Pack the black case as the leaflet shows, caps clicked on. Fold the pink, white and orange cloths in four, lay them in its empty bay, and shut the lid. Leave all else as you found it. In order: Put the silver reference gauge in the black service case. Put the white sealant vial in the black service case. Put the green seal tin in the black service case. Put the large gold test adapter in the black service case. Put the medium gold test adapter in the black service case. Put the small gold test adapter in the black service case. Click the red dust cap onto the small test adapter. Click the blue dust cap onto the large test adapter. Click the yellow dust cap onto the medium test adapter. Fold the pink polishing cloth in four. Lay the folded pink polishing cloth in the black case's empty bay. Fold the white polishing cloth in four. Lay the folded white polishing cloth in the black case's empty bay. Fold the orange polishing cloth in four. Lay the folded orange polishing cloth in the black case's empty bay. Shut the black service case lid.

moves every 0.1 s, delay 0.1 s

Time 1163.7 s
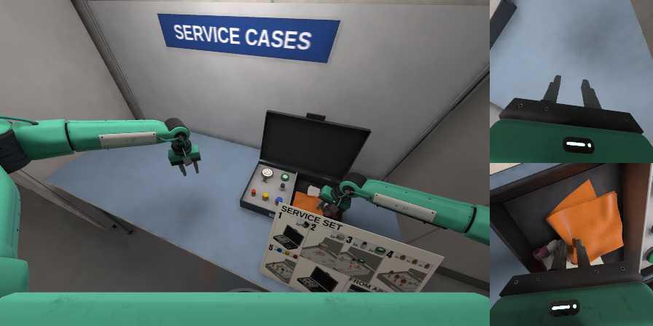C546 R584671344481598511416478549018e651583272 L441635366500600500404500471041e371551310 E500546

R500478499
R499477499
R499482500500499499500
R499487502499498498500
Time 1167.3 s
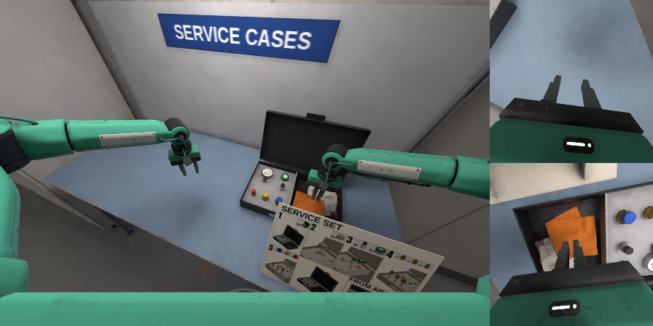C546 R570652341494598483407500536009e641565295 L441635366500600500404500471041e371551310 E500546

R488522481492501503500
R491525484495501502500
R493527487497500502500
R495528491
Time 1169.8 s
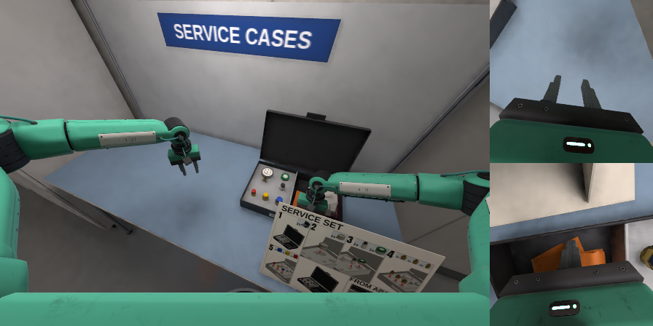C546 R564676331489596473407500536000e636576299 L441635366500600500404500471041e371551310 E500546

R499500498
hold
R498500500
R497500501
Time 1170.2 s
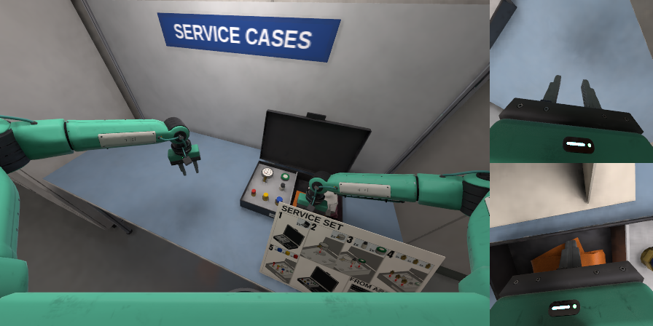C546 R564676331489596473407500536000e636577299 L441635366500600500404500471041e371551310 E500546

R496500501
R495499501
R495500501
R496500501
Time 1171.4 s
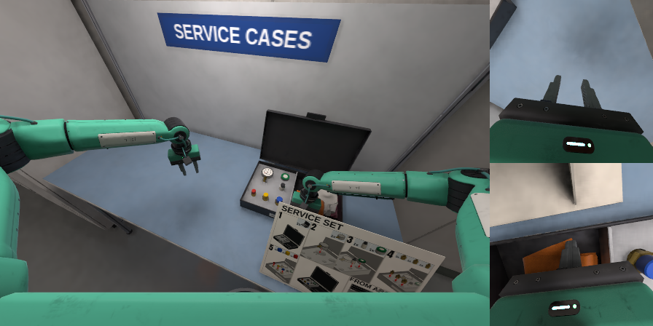C546 R558677333489596473407500536000e632578303 L441635366500600500404500471041e371551310 E500546

R496501500
R496501501
R497500500
hold
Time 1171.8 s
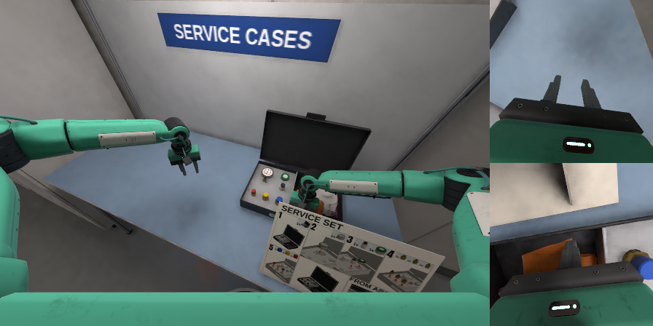C546 R557677334489596473407500536000e631579304 L441635366500600500404500471041e371551310 E500546

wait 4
R499501500
R498501501
R498501502
R498501502
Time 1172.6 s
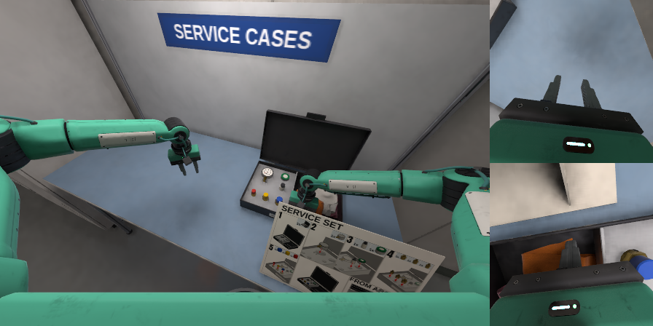C546 R556677334489596473407500536000e630579304 L441635366500600500404500471041e371551310 E500546

R497501502
R497501502
R497502502
R498501502
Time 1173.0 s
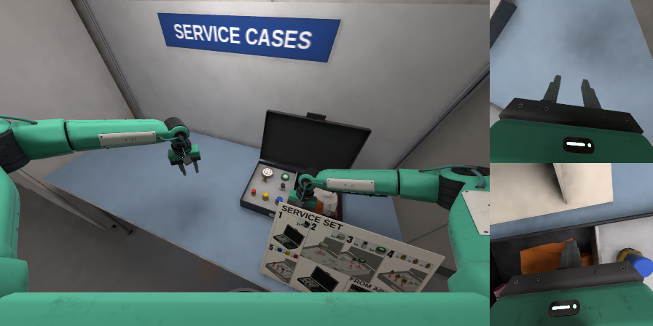C546 R555677336489596473407500536000e629579306 L441635366500600500404500471041e371551310 E500546

R498501502
R497501502
R497501502
R497501502
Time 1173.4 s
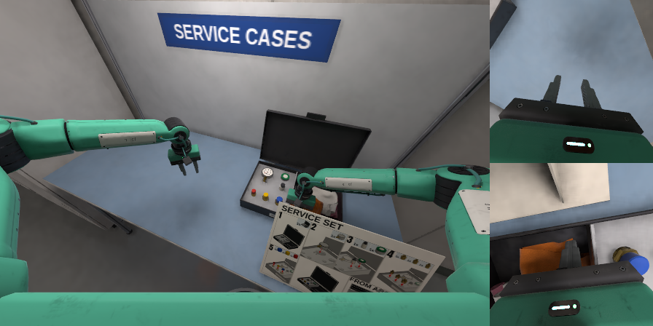C546 R554677337489596473407500536000e628579306 L441635366500600500404500471041e371551310 E500546

R497501502
R498501502
R498501502
R497502502
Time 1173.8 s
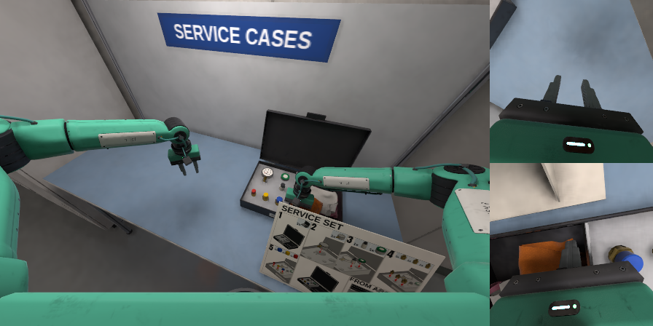C546 R553677339489596473407500536000e627580308 L441635366500600500404500471041e371551310 E500546

R498502501
R499502500
hold
hold
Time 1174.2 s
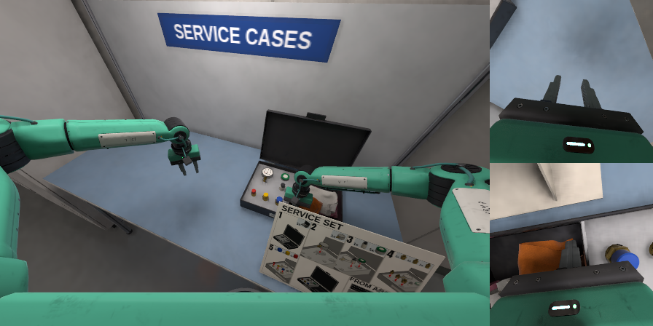C546 R552677339489596473407500536000e626580308 L441635366500600500404500471041e371551310 E500546

hold
R500498499
R501494499
R502487499
R503480499501500499514
R507476500503500499508
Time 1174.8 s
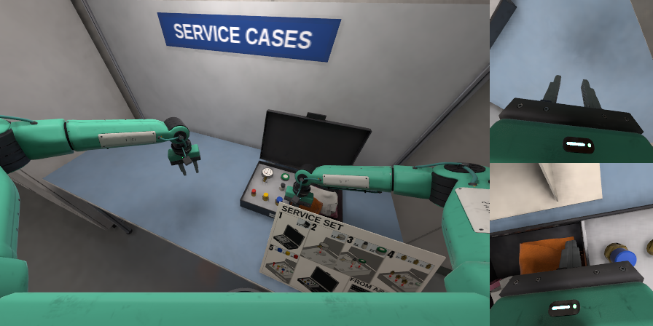C546 R552673339489596473407500536000e628577307 L441635366500600500404500471041e371551309 E500546

R512475502504500498509
R515474504505500497500
R516475505506500497507e511482492
R516476505506500498500
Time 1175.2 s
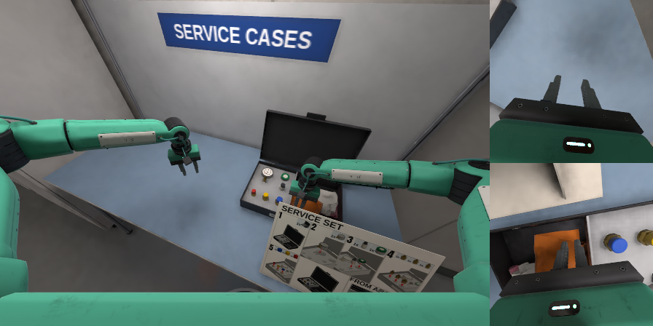C546 R557664341492597478407500536013e632572304 L441635366500600500404500471041e371551310 E500546

R516476506506499497507
R517476507506500497500
R516476509506500498507
R516477510506500498500
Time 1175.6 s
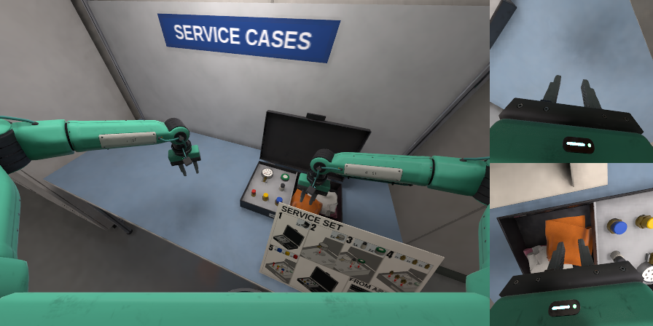C546 R564654344496599488407500536027e637566299 L441635366500600500404500471041e371551310 E500546

R516478510506500497505
R514479509506500497500
R512482507505500498500
R508487505503500499500
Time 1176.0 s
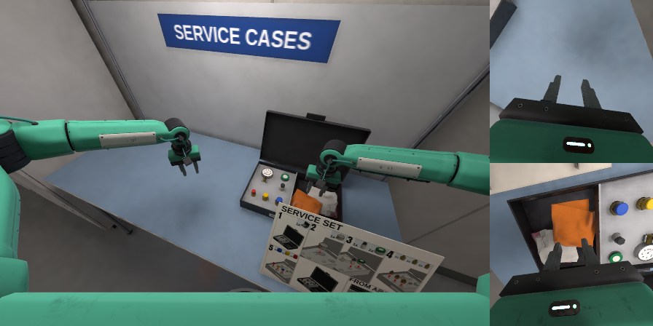C546 R571644348499600497407500536039e641562295 L441635366500600500404500471041e371551310 E500546

R505493503
R502496501501500499500
hold
hold
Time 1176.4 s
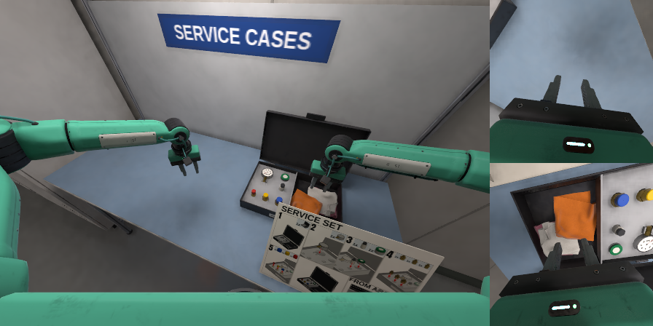C546 R574641350501600500407500536039e643560293 L441635366500600500404500471041e371551310 E500546

hold
R501497498 L503496500501499499500
R502493497500499500500 L508493502502497498500
R504486496501499500500 L516488506503495497500
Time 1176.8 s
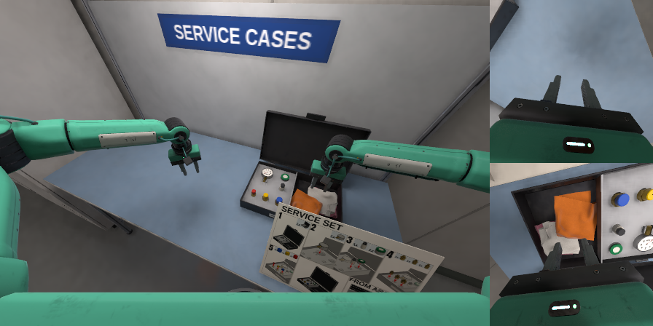C546 R574640350501600500407500536039e643560293 L442635366501600501405501470041e371551310 E500546

R506481494502499500500 L522483509504493496500
R508477493502498500500e506489489 L528477511505491495500
R509474492502498499500 L532475513506490494503
R509472492502498499500 L532474514506490493500
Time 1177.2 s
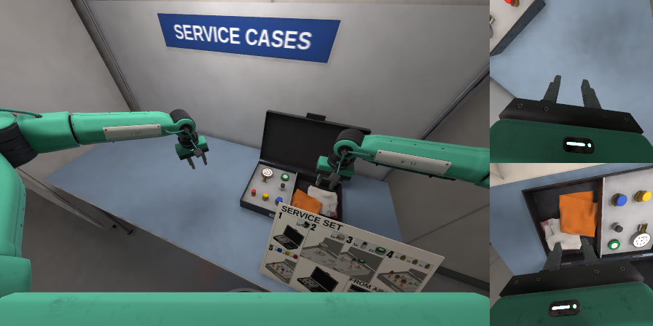C546 R577631348501600503406500534039e646556288 L452626371507599508409509459042e375549312 E500546

R509473491501498499500 L532474514506490493500
R509473491501498499500 L532474514506490493500e515490509
R509473491502498500500 L532475514506490493500
R509474489502498500500 L532475515507489493500
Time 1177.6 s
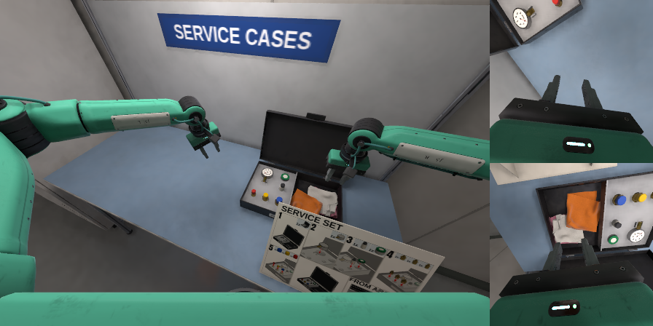C546 R581619345502600506405500531039e650553282 L467615378515597518418522447044e381545316 E500546

R510474487502497499500 L532475515507489493503
R509475486502497499500 L533477516506490493500
R509476485502498499500 L532479518506490493500
R510478483502498499500 L532480519506490494500
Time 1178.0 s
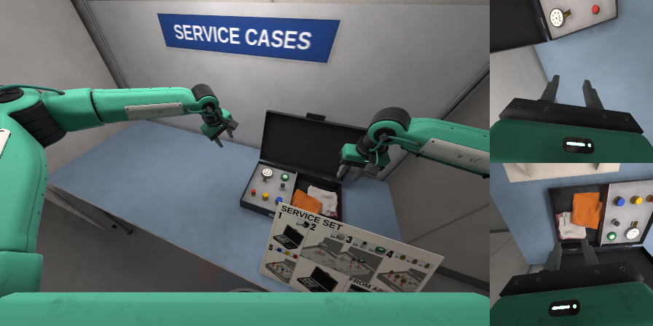C546 R586607339502599510404500527039e654551271 L483604387521593531433537436047e391541322 E500546

R509479481502498499500 L533482520506491494500e529493512
R509480480502498500500 L533483521506491494500
R510481479502498500500 L532484522506491495500
R510483477501498499500 L532486522505492495500
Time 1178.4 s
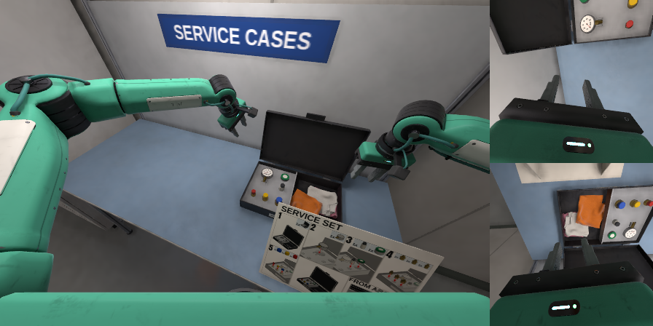C546 R591599330502599513403499523039e658552260 L498597397523588542445547431047e404539327 E500546

R508484477501498499500 L532488523505493495500
R508484477502498499500 L532490524505492495500
R509484476502498500500 L532490525505492495500
R509485476502498500500 L531490524506492495500
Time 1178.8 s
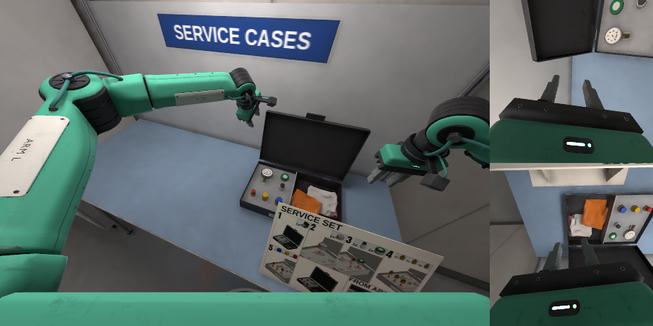C546 R595592320503599516402499520039e660554248 L513593408524583550458555428047e420539331 E500546

R509485476502498499500 L531490523506492495500
R507486479501498499500 L528492522505493495500
R506488482501499500500 L523493519504494496500
R503491487501499500500 L515494513503496497500
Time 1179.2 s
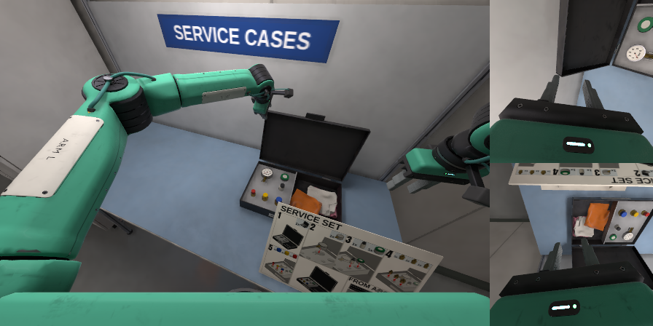C546 R599587312503598519402499518039e661557238 L525590418523578558470562428047e435541333 E500546

R502494491 L508496507502498498500
L502498502
L499499500
hold
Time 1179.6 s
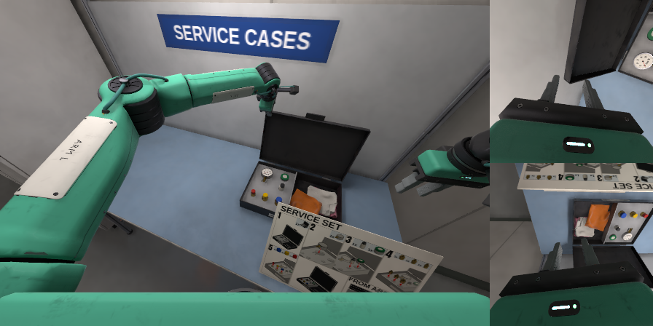C546 R600585310503598520401499517039e661558235 L528589420523577560472564428047e439541333 E500546

hold
hold
hold
L498498498
R498499498 L497498498
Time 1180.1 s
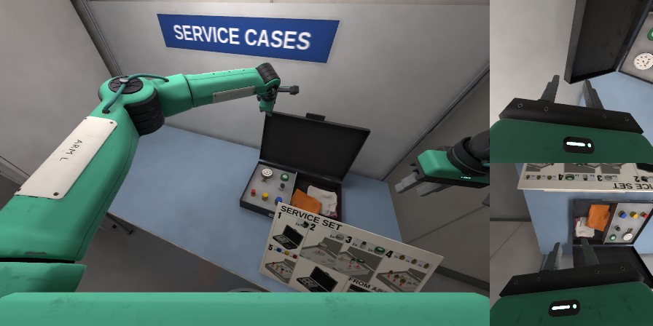C546 R600585310503598519401500517039e661558235 L528589420523577560472564429047e439541333 E500546

hold
hold
hold
L501504503
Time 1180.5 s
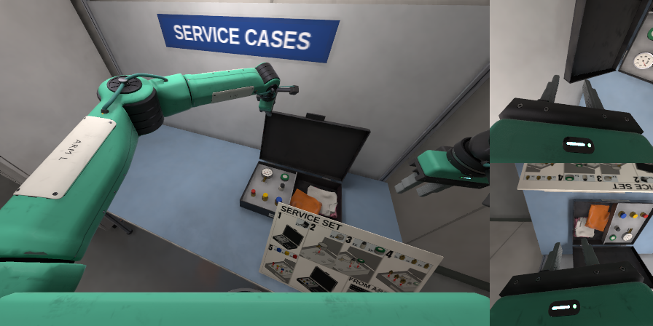C546 R600585310503598519401500517039e661558235 L528589420523577560472564429047e438541333 E500546

L503510508501499499500
L504515512
L505517514500500500500
L505517514
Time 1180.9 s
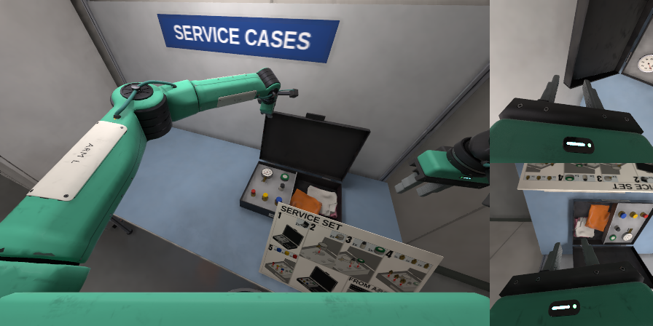C546 R600585310503598519401500517039e661558235 L530595426523577560473564428047e444547333 E500546

L506517513
L505514511
L503511509
L500506504
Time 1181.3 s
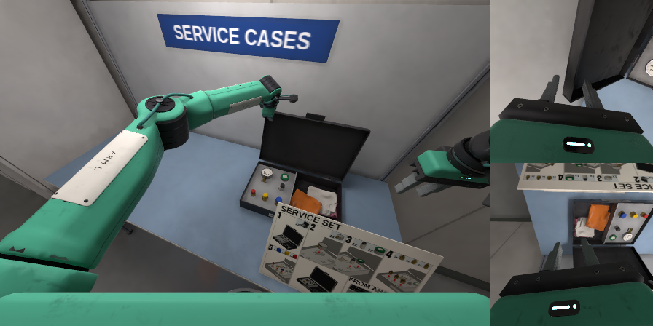C546 R600586309503598519401500517039e661558235 L532602431523577560473564428047e453553333 E500546

L499501500
hold
hold
L497498493
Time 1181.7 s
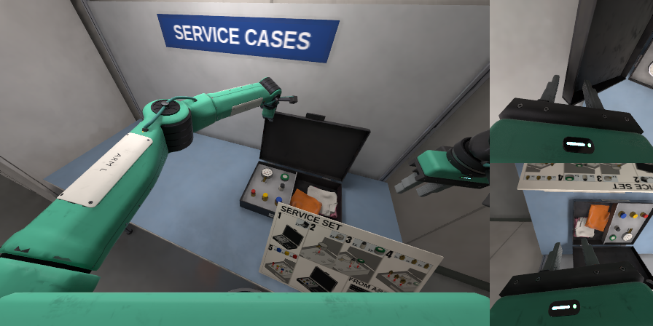C546 R600585309503598519401500517039e661558235 L533603432523577560473564429047e453553333 E500546

L495499488501500500496
L493498485
L493498483500500500495
L492498482
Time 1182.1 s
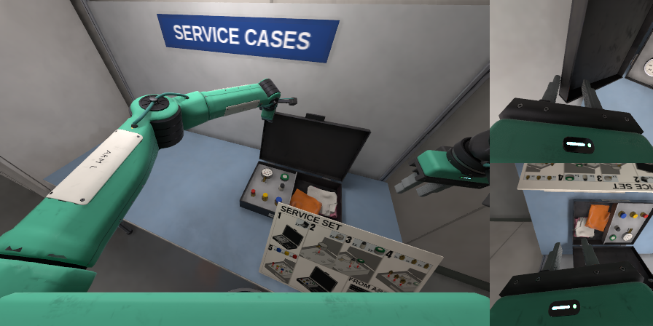C546 R600586309503598519401499517039e661558235 L531602427523576561473565429041e448551333 E500546

L492500481499500500496
L492500481
L492501481498500500496
L492502481
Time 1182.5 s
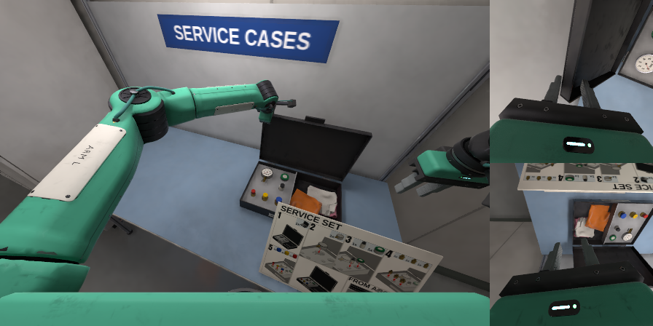C546 R600586310503598519401499517039e661558236 L528600419524576561473565430036e437547334 E500546

L492501480e488492499
L492501479
L492500479
L492500479
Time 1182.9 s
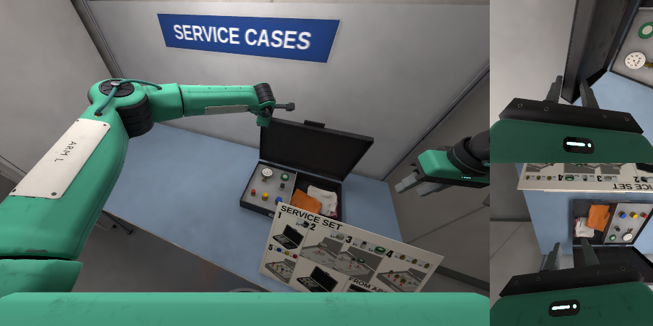C546 R600585310503598519401499517039e661558236 L525600412523576561473565429035e432543333 E500546

L492500480
L492501480
L492501481
L492501481
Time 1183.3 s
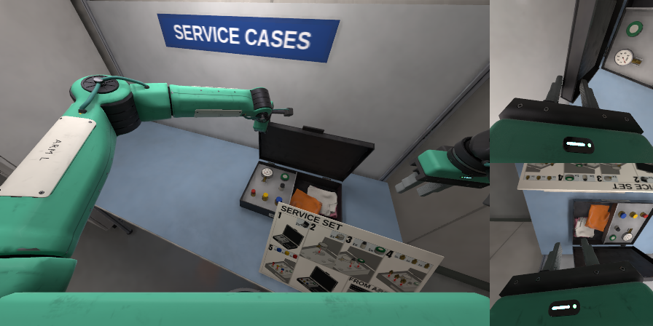C546 R600585310503598519401499517039e661558235 L522601403523576560473565429035e424541332 E500546

L492502482
L492504482
L492504482
L494505484
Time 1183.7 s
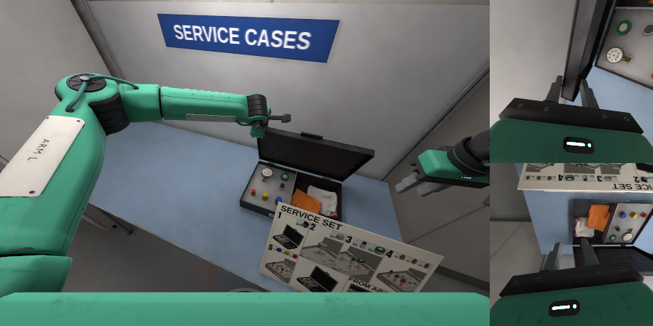C546 R600585310503598519401499517039e661558236 L519602396523576560472565429035e420540332 E500546

L494504486
L494504487
L495503489
L497502493
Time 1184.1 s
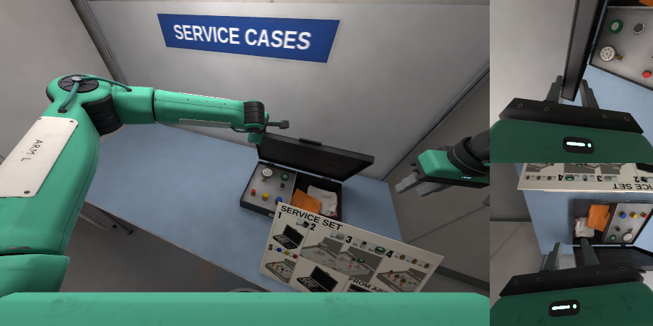C546 R600585310503598519401500517039e661558236 L517604390523576560473564429035e416540331 E500546

hold
hold
hold
hold
L497500495
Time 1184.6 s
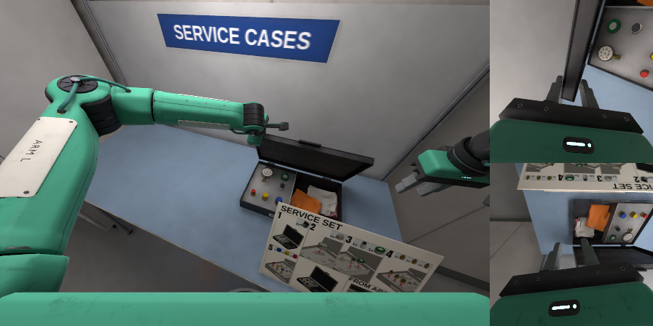C546 R600585310503598519401500517039e661558236 L517605390523577560472564429035e416540331 E500546

L495502491
L494504489
L494505488
L494506486500501500500e496500499
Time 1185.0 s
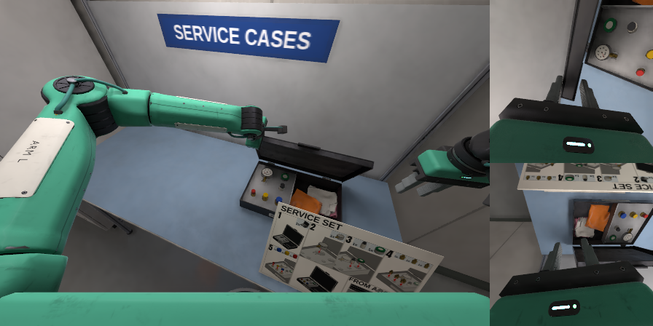C546 R600585310503598519401500517039e661558236 L515607386523577560472564429035e414541330 E500546

L494507486
L494507485
L493508484
L493510484
